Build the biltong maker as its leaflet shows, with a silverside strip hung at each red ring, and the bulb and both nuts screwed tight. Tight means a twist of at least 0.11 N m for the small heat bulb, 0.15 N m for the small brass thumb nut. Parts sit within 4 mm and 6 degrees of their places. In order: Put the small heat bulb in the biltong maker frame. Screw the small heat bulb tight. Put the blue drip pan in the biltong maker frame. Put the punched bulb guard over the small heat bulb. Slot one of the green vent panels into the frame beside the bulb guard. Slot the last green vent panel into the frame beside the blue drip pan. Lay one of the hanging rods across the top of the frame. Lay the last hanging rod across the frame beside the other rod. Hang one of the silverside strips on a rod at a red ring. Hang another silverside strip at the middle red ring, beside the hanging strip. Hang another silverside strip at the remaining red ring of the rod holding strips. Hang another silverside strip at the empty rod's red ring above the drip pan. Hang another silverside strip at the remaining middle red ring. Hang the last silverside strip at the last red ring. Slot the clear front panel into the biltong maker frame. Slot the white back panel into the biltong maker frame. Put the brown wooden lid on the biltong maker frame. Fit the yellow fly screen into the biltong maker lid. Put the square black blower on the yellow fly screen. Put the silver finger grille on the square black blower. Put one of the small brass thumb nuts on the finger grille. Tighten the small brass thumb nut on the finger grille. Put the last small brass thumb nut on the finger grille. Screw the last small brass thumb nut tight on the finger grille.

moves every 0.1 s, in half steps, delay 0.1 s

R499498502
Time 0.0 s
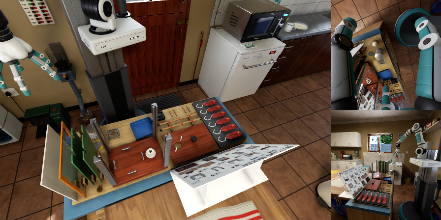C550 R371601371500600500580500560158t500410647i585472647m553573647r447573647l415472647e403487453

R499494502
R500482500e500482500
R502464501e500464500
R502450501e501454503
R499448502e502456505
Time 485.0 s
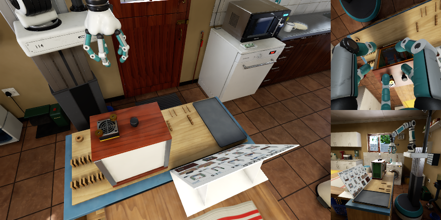C550 R449579377500600500559500419070t500457646i541487647m525535647r475535646l460487646e376464425

hold
hold
hold
hold
hold
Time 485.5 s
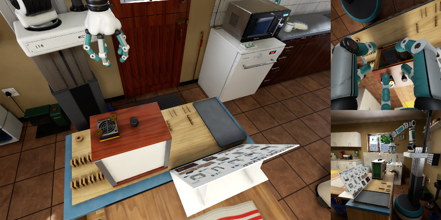C550 R449579377500600501559501419070t500457646i541487647m525535647r475535646l460487646e376464425

hold
hold
hold
hold
hold
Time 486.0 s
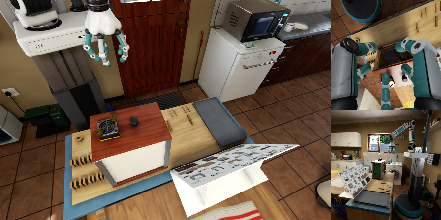C550 R449579377500600501559501419070t500457646i541487647m525535647r475535646l460487646e376464425

done
